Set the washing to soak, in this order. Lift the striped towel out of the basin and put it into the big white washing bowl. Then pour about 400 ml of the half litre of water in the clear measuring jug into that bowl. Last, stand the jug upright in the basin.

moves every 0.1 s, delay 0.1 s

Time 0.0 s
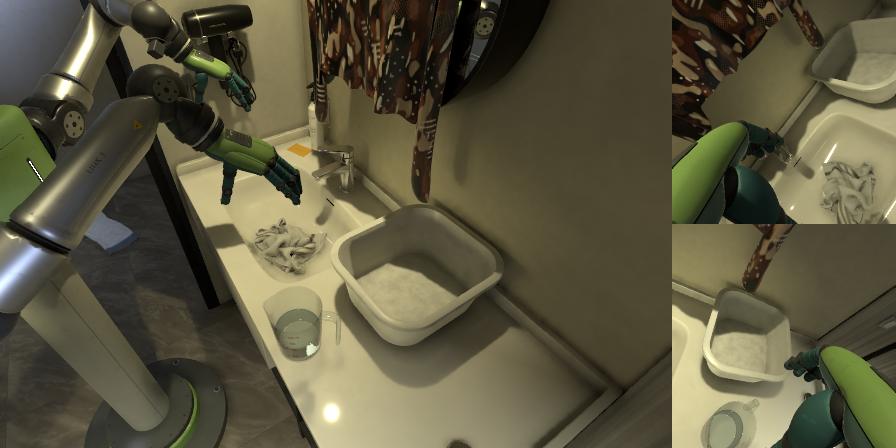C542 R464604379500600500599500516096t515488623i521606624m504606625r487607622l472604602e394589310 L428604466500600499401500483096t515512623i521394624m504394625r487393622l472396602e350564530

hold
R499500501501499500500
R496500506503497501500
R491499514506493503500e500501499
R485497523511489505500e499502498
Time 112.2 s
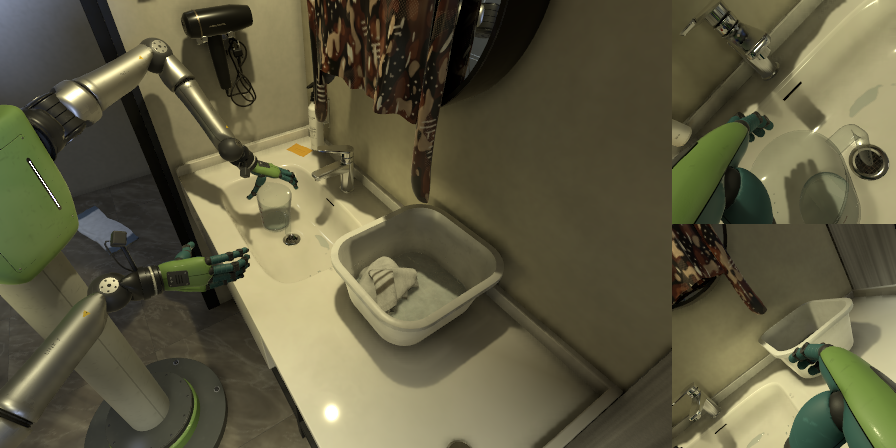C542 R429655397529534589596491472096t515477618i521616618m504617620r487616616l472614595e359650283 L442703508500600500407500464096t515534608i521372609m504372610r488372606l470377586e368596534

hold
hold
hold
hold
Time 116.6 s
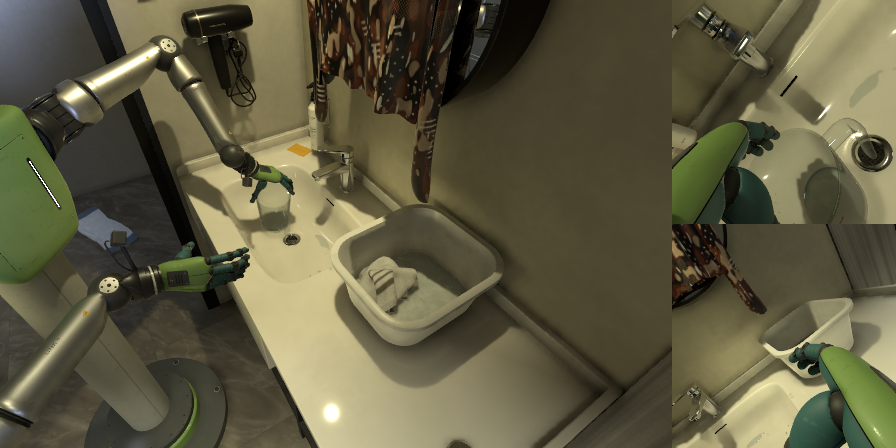C542 R429655397529534589596491472096t515477618i521616618m504617620r487616616l472614595e359650283 L442705507495599511407499463096t515528614i521387620m504390623r488394621l472397603e378592528

Lt501478509i500520507m500505500
Lt501477508i500520506m500507501
Lt501484505i499521506m500508502r500501500
Lt500478505i499527508m500512503r500506500l499501501
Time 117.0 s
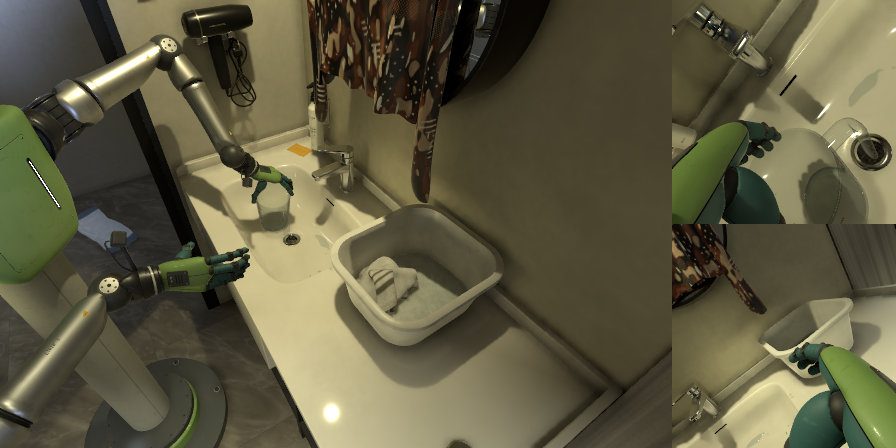C542 R429655397529534589596491472096t515477618i521616618m504617620r487616616l472614595e359650283 L442705507495599511407499463096t515519620i522387621m504392623r488395621l473400604e378592528

Li499529508m500513503
Lt499479504i498532508
Lt498477504i498534509m501514502r500506501
hold
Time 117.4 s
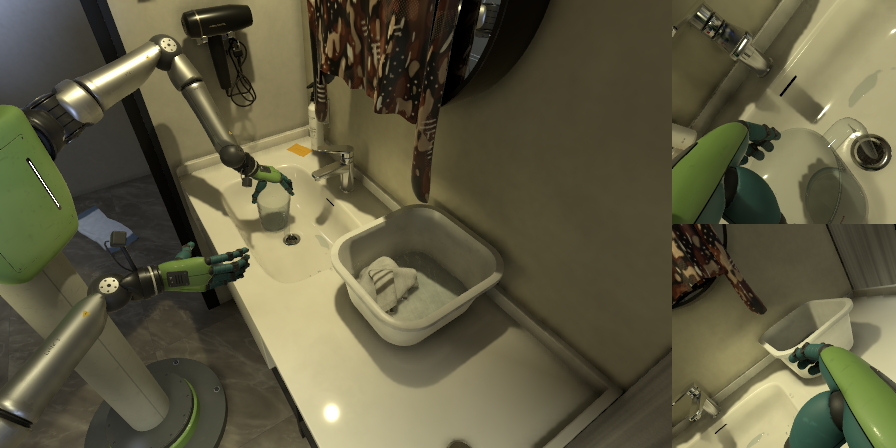C542 R429655397529534589596491472096t515477618i521616618m504617620r487616616l472614595e359650283 L442704507495599511407500464096t516518620i521385620m503392625r487399621l472401605e378592528

Lt498475505m501514502r500506501
Li499532509m501514502r501506501
Lt497473505i499533509
hold
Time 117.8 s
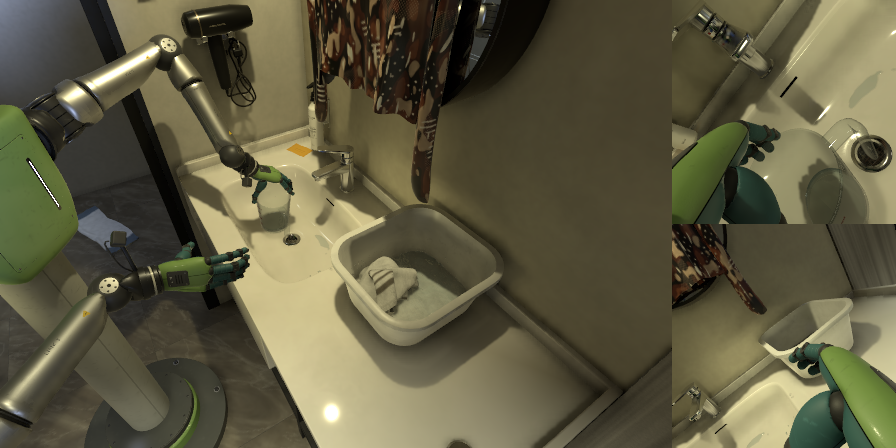C542 R429655397529534589596491472096t515477618i521616618m504617620r487616616l472614595e359650283 L442704507496599511407500464096t516519620i522386621m503393625r487399621l472401605e378592528

Lt497471505i498534508m501514501
hold
Lt496472505
Li499535508
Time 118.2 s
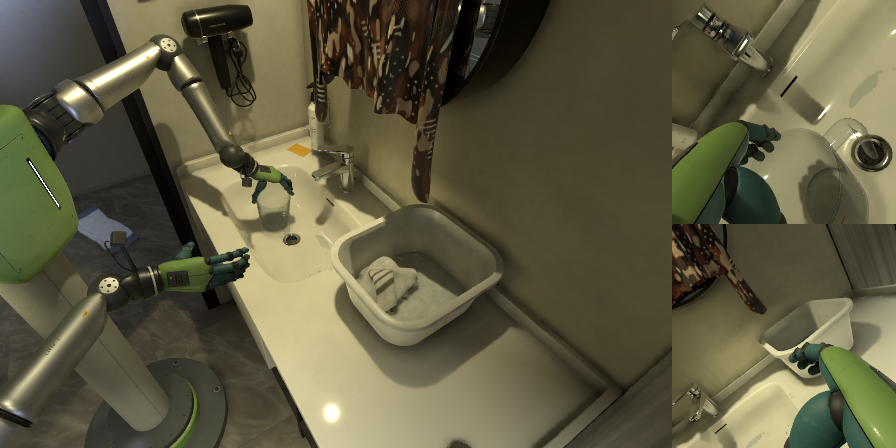C542 R429655397529534589596491472096t515477618i521616618m504617620r487616616l472614595e359650283 L442704507495599511407500464096t516519620i521387621m503393625r487399621l472401605e378592528

hold
hold
Lt496473505i498534508r501506501
hold
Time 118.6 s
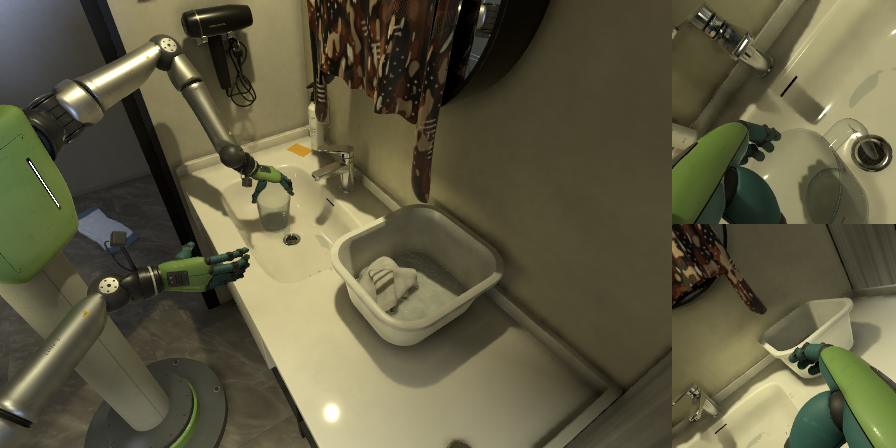C542 R429655397529534589596491472096t515477618i521616618m504617620r487616616l472614595e359650283 L442704507495599511407500463096t515519620i521387621m503393625r488399621l472401605e378592528

Lt496474505i498535508m502514501
Li499536508
hold
hold
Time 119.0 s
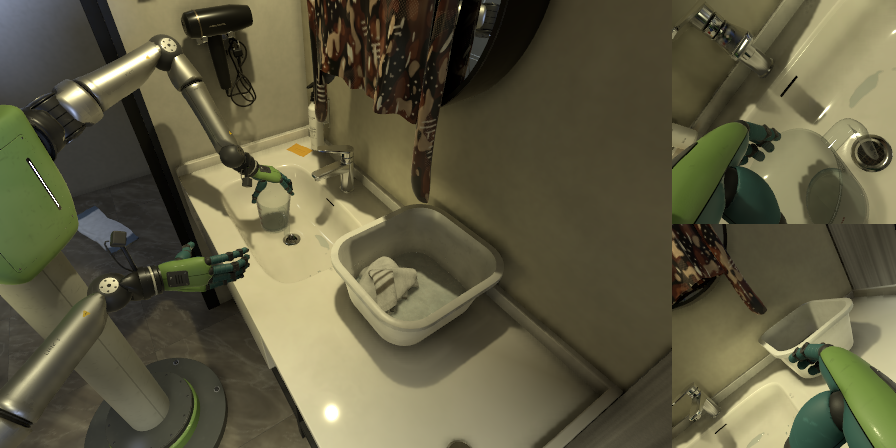C542 R429655397529534589596491472096t515477618i521616618m504617620r487616616l472614595e359650283 L442704507495599511407500463096t515519620i522387621m504393625r488399621l472401605e378592528

L499501501
L499499501499501500500t495475505
L500496500i498537508
L501493498498502499500i497538508
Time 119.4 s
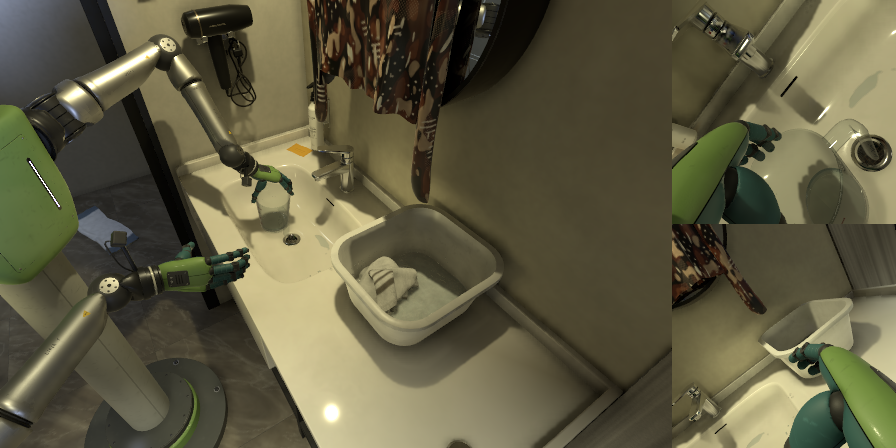C542 R429655397529534589596491472096t515477618i521616618m504617620r487616616l472614595e359650283 L442703507496599510407500464096t514520619i522388622m504393625r488399622l472401605e376592529

L503491496496504498500
L504492496495505497500i497535507
L506495494495506496500t498475505r501507501
L508498491496507496500
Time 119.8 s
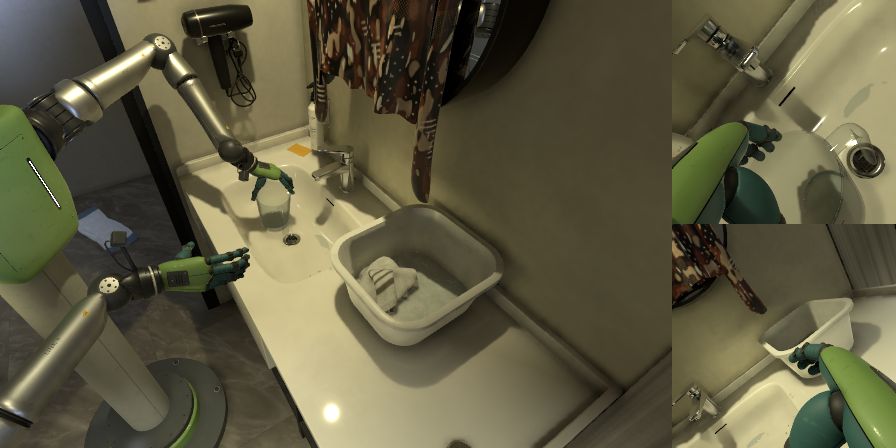C542 R429655397529534589596491472096t515477618i521616618m504617620r487616616l472614595e359650283 L444701505501600504404502471096t513521619i522388622m504393625r488399622l472401605e371593532

L509500489497507497500
L511501487498507499500
L513502485498507499500
L513503484499507499500
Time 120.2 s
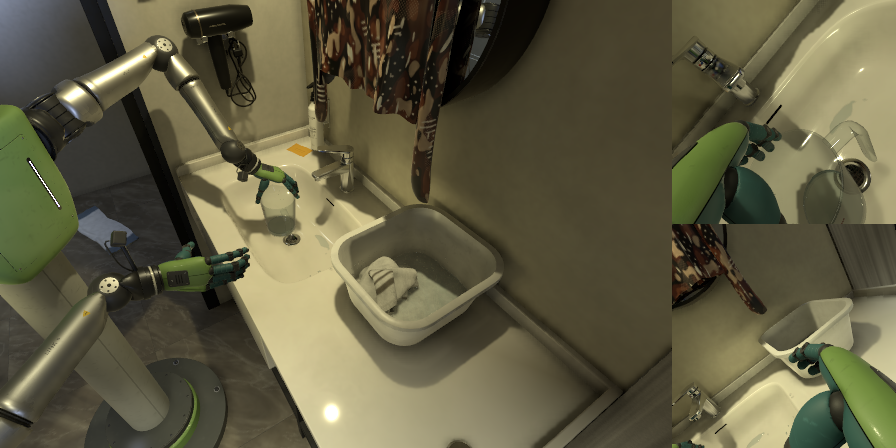C542 R429655397529534589596491472096t515477618i521616618m504617620r487616616l472614595e359650283 L449702499504600501402504481096t514520620i522387621m504393625r488399621l472401605e375593530

L511503486500506500500t498475505i497536508r501508502
L509502489500505500500e516495488
L506501492500504500500e513494490
L504500496t497475505i497538508r501506501e508496493
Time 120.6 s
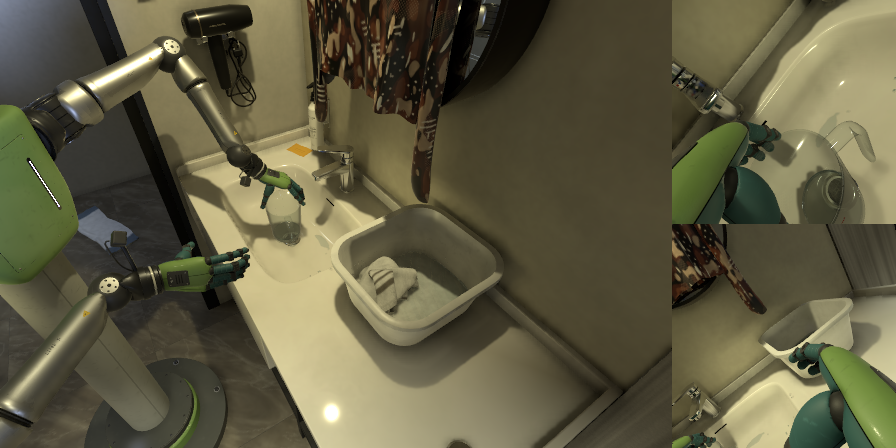C542 R429655397529534589596491472096t515477618i521616618m504617620r487616616l472614595e359650283 L453703493504600501401504490096t515521620i522387621m504392625r488399622l472401605e382592525

L501500498e503498497
Le501499499
hold
hold
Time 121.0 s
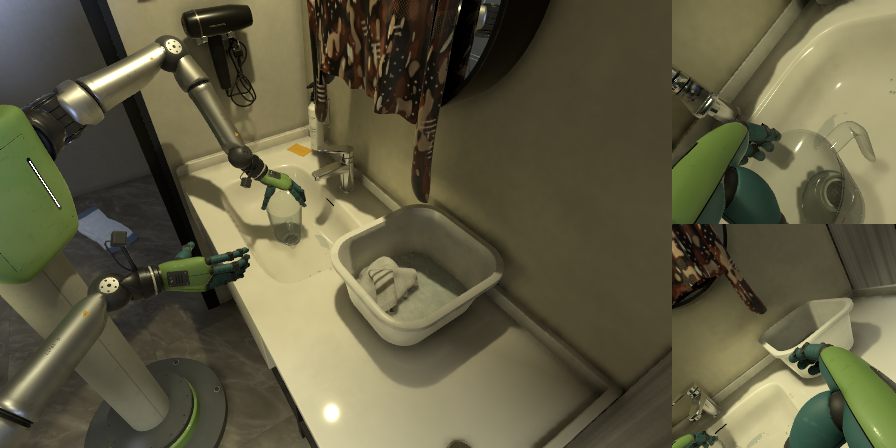C542 R429655397529534589596491472096t515477618i521616618m504617620r487616616l472614595e359650283 L453703493504600500401504490096t515521620i522387621m504392625r488399622l472401605e383592524

hold
L500500500
L500502500
L500503500
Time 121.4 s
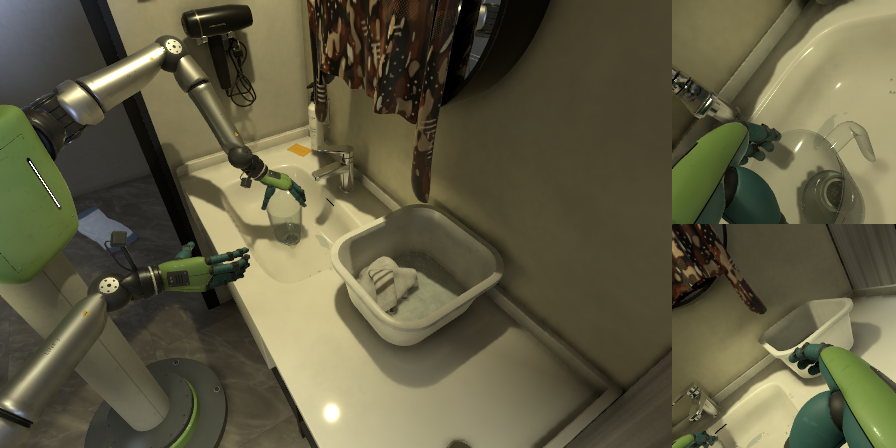C542 R429655397529534589596491472096t515477618i521616618m504617620r487616616l472614595e359650283 L453704493504600500401504490096t515521620i522387621m504392625r488399622l472401605e383592524

L500503500
L500503500
L500502501e504499497
L500499500e500500500
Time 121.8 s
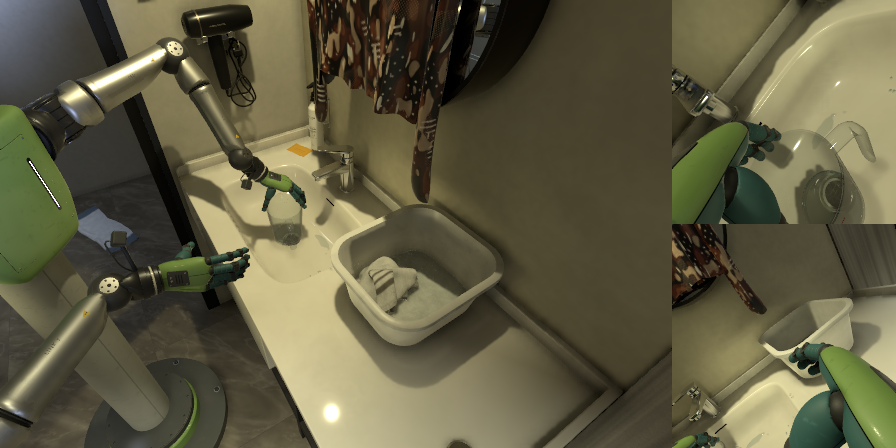C542 R429655397529534589596491472096t515477618i521616618m504617620r487616616l472614595e359650283 L453705493504600500401504490096t515521620i522387621m504392625r488399622l472401605e384592524

Li497539508r501507502e498502502
hold
hold
Lr502506501
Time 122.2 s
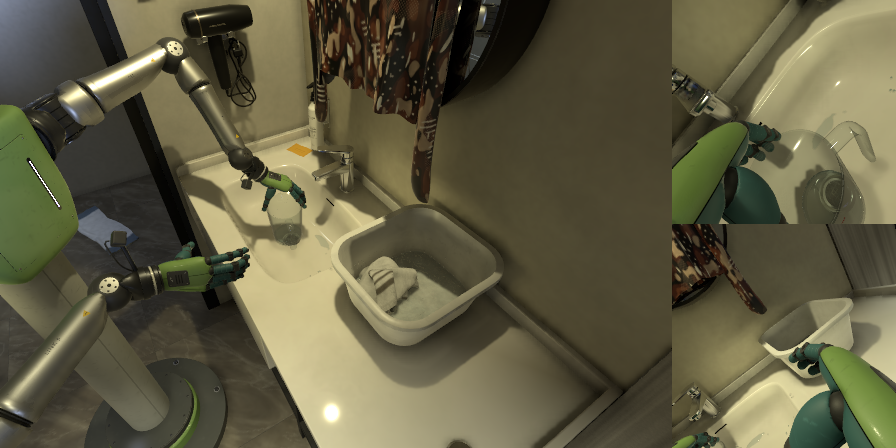C542 R429655397529534589596491472096t515477618i521616618m504617620r487616616l472614595e359650283 L453705493504600500401504490096t515521620i521387621m504392625r488399623l472401605e383593524

hold
hold
hold
hold
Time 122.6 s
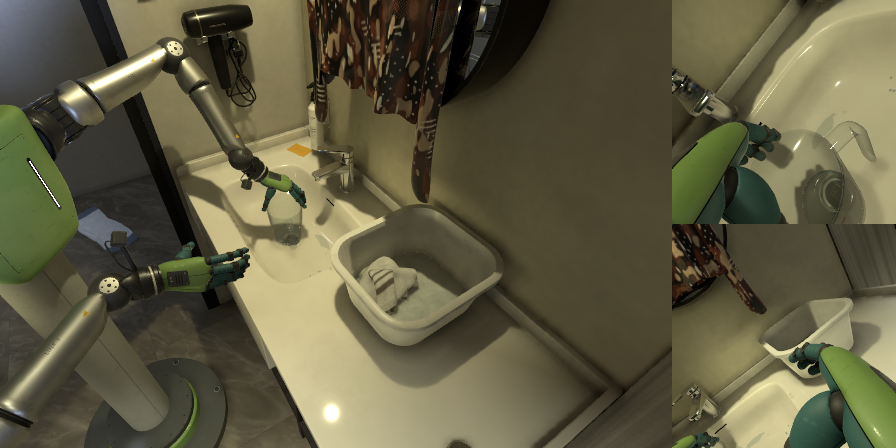C542 R429655397529534589596491472096t515477618i521616618m504617620r487616616l472614595e359650283 L453705493504600500401504490096t515521620i522387621m504392625r488399623l472401605e383593524

hold
hold
hold
hold
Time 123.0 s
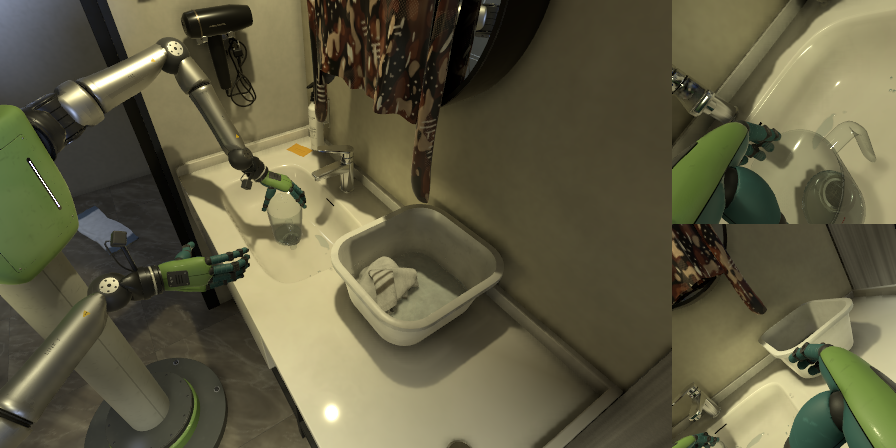C542 R429655397529534589596491472096t515477618i521616618m504617620r487616616l472614595e359650283 L453705493504600500401504490096t515521620i522387621m504392625r488399623l472401605e383593524

hold
hold
hold
Li497540508r501505501
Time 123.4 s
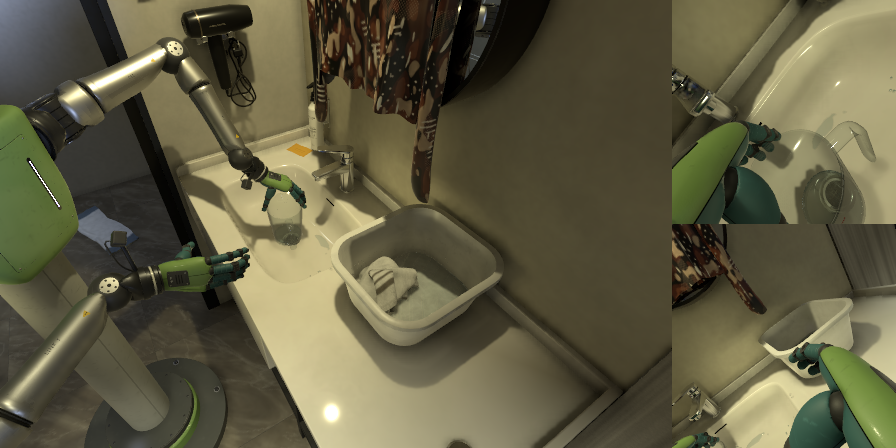C542 R429655397529534589596491472096t515477618i521616618m504617620r487616616l472614595e359650283 L453705493504600500401504490096t515521620i522387621m504392625r488399623l472401605e383593524

hold
hold
hold
hold
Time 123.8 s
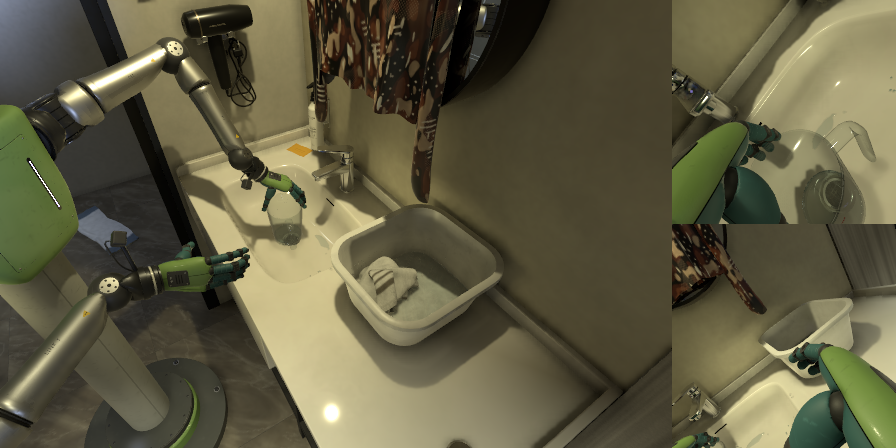C542 R429655397529534589596491472096t515477618i521616618m504617620r487616616l472614595e359650283 L453705493504600500401504490096t515521620i521387621m504392625r488398623l472401605e383593524

hold
hold
hold
hold
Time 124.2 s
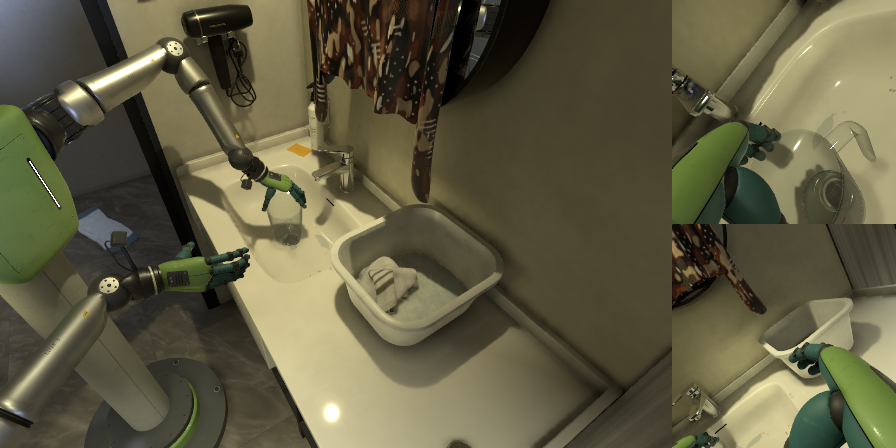C542 R429655397529534589596491472096t515477618i521616618m504617620r487616616l472614595e359650283 L453705493504600500401504490096t515521620i521387621m504392625r488398623l472401605e383593524

hold
hold
hold
Li497541508m503514502
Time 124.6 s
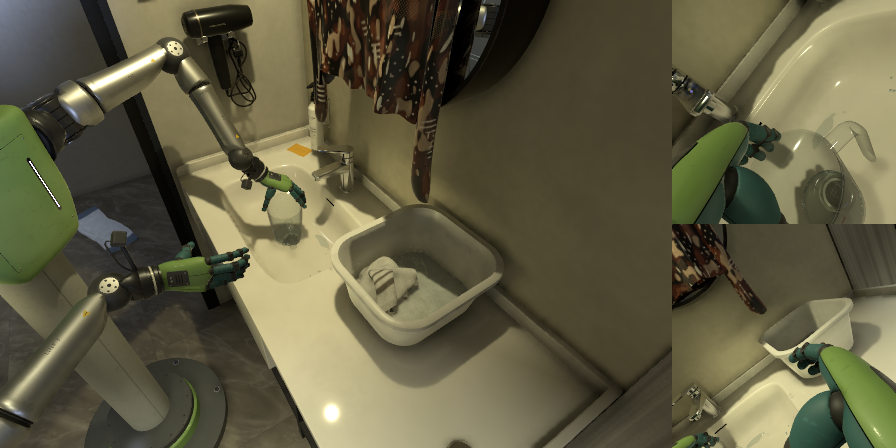C542 R429655397529534589596491472096t515477618i521616618m504617620r487616616l472614595e359650283 L453705493504600500401504490096t515521620i521387621m504392625r488398623l472401605e383593524

hold
hold
hold
hold
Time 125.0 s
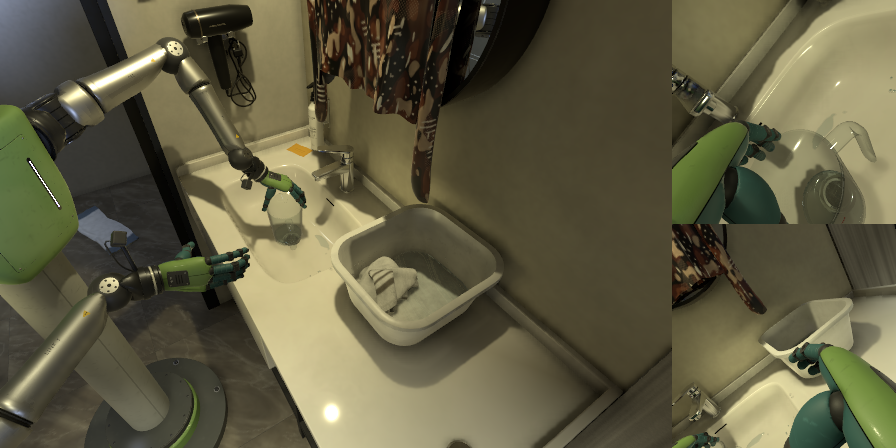C542 R429655397529534589596491472096t515477618i521616618m504617620r487616616l472614595e359650283 L453705493504600500401504490096t515520620i522387621m504392626r488398623l472401605e383593524

hold
hold
hold
hold
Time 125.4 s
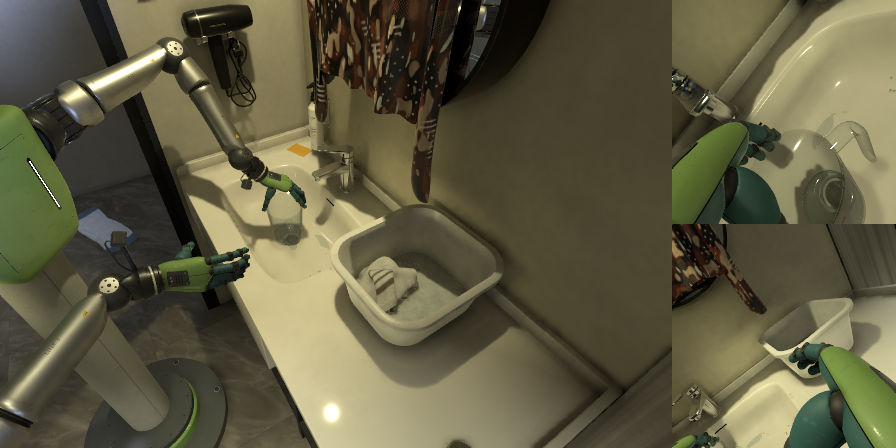C542 R429655397529534589596491472096t515477618i521616618m504617620r487616616l472614595e359650283 L453705493504600500401504490096t515520620i522387621m504392626r488398623l472401605e383593524

hold
hold
hold
hold
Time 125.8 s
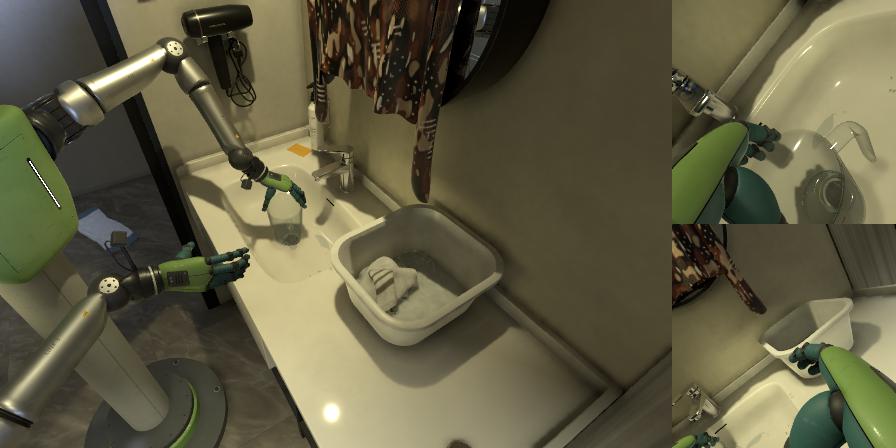C542 R429655397529534589596491472096t515477618i521616618m504617620r487616616l472614595e359650283 L453705493504600500401504490096t515520620i522387621m504392626r488398623l472401605e383593524

hold
hold
hold
hold
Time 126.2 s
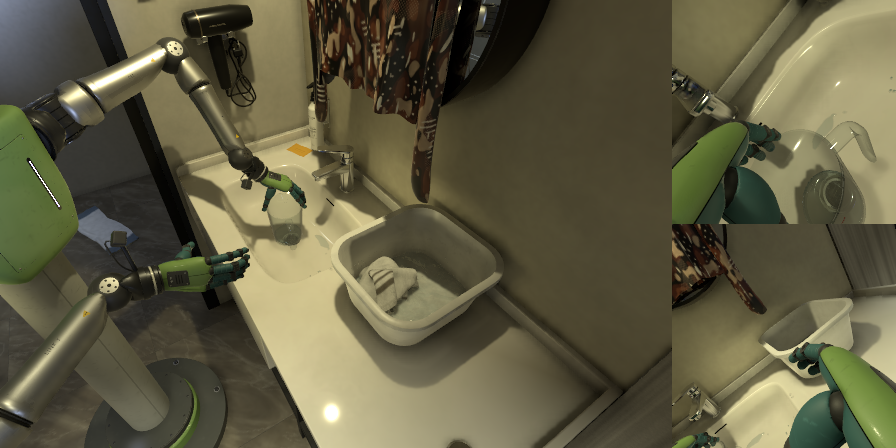C542 R429655397529534589596491472096t515477618i521616618m504617620r487616616l472614595e359650283 L453705493504600500401504490096t515520620i522387621m504392626r488398623l472401605e383593524

hold
hold
hold
hold
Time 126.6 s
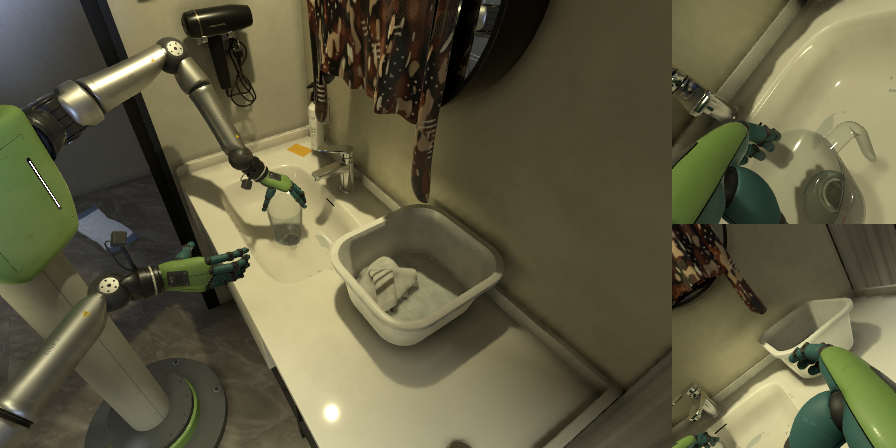C542 R429655397529534589596491472096t515477618i521616618m504617620r487616616l472614595e359650283 L453705493504600500401504490096t515520620i522387621m504392626r488398623l472401605e383593524

hold
hold
hold
hold
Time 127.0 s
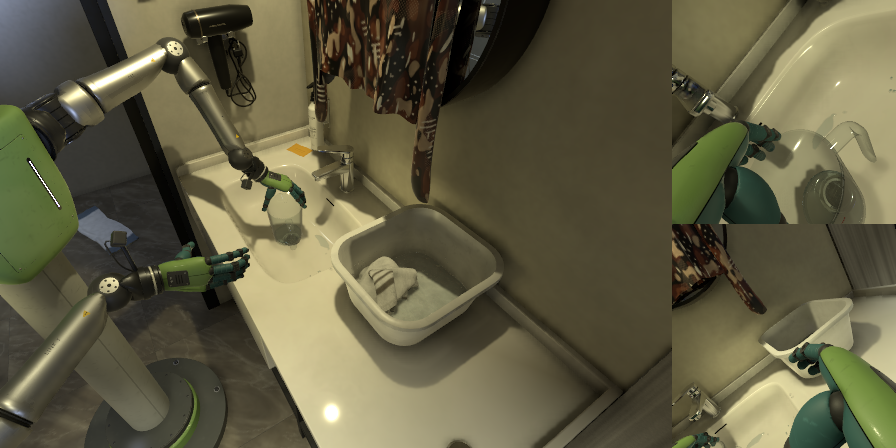C542 R429655397529534589596491472096t515477618i521616618m504617620r487616616l472614595e359650283 L453705493504600500401504490096t515520620i522387621m504392626r488398623l472401605e383593524

hold
hold
hold
hold
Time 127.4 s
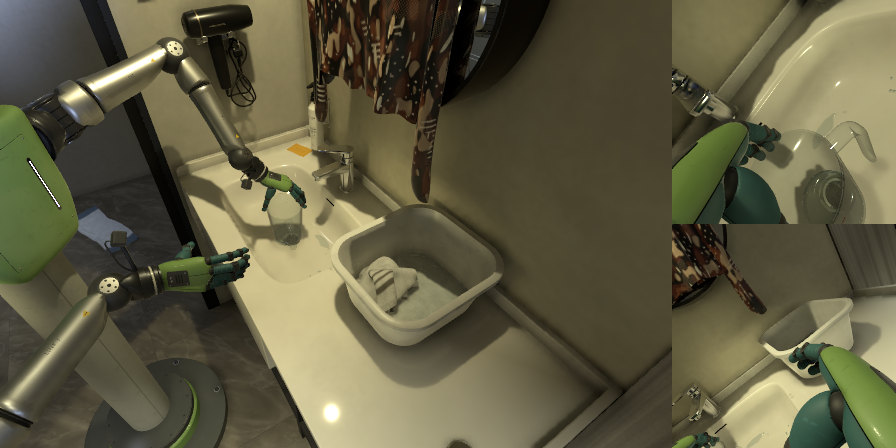C542 R429655397529534589596491472096t515477618i521616618m504617620r487616616l472614595e359650283 L453705493504600500401504490096t515520620i522387621m504392626r488398623l472401605e383593524

hold
hold
hold
hold
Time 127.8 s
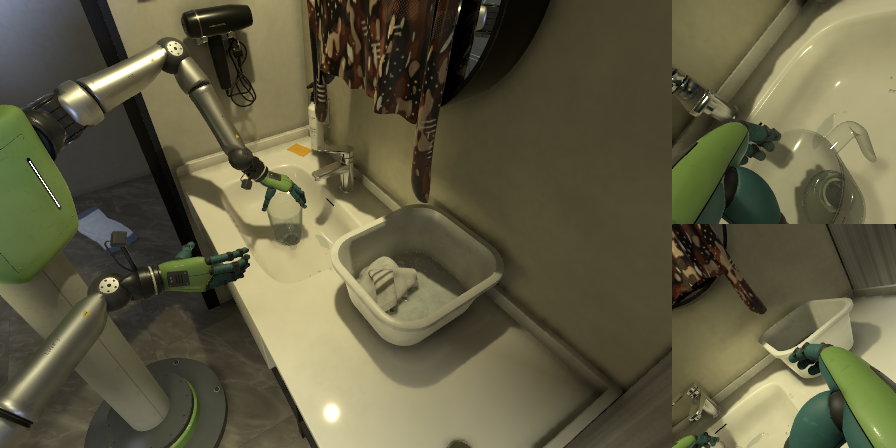C542 R429655397529534589596491472096t515477618i521616618m504617620r487616616l472614595e359650283 L453705493504600500401504490096t515520620i522387621m504392626r488398623l472401605e383593524

hold
hold
hold
hold
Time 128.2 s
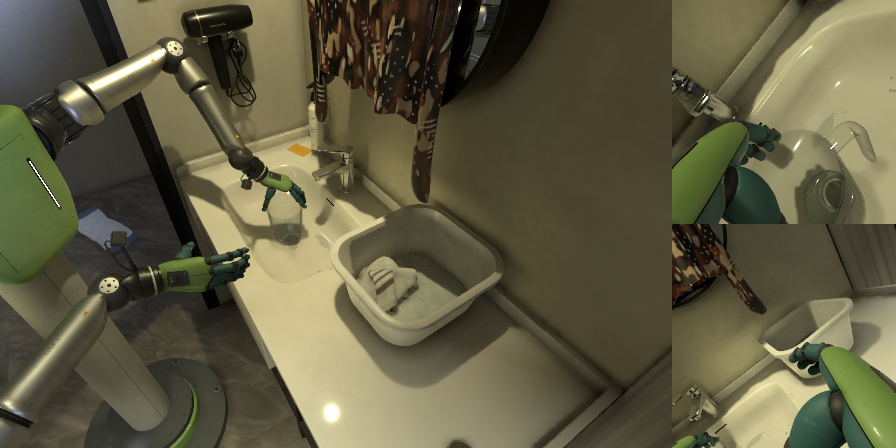C542 R429655397529534589596491472096t515477618i521616618m504617620r487616616l472614595e359650283 L453705493504600500401504490096t515520620i522387621m504392626r488398623l472401605e383593524

hold
hold
hold
hold
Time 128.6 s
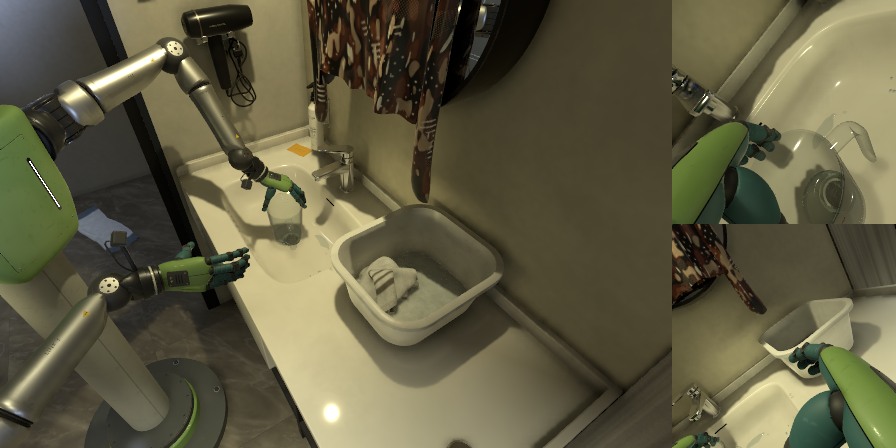C542 R429655397529534589596491472096t515477618i521616618m504617620r487616616l472614595e359650283 L453705493504600500401504490096t515520620i522387621m504392626r488398623l472401605e383593524

hold
hold
hold
hold
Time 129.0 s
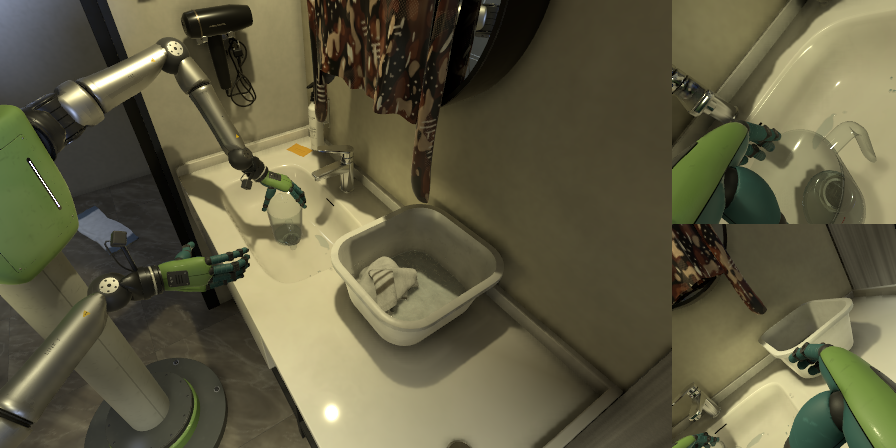C542 R429655397529534589596491472096t515477618i521616618m504617620r487616616l472614595e359650283 L453705493504600500401504490096t515520620i522387621m504392626r488398623l472401605e383593524

hold
hold
hold
hold
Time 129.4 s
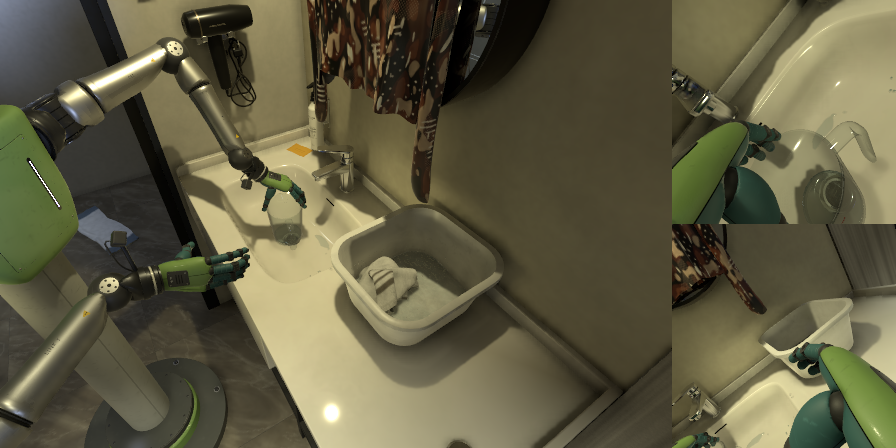C542 R429655397529534589596491472096t515477618i521616618m504617620r487616616l472614595e359650283 L453705493504600500401504490096t515520620i522387621m504392626r488398623l472401605e383593524

hold
hold
hold
hold
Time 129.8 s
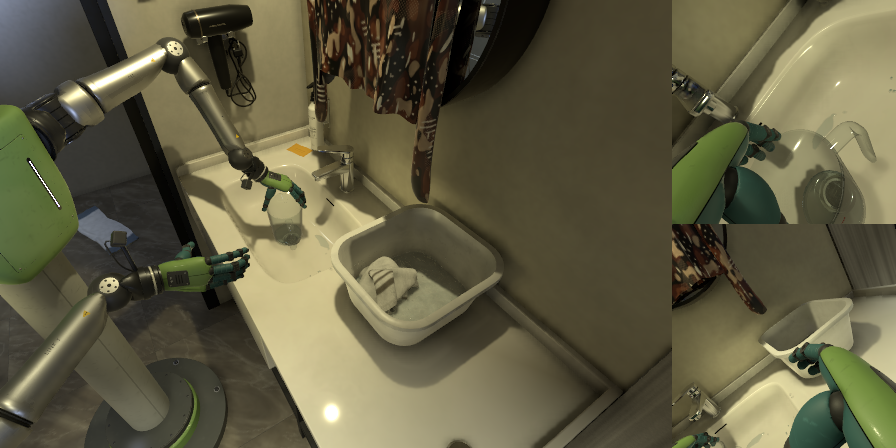C542 R429655397529534589596491472096t515477618i521616618m504617620r487616616l472614595e359650283 L453705493504600500401504490096t515520620i522387621m504392626r488398623l472401605e383593524

hold
hold
hold
hold
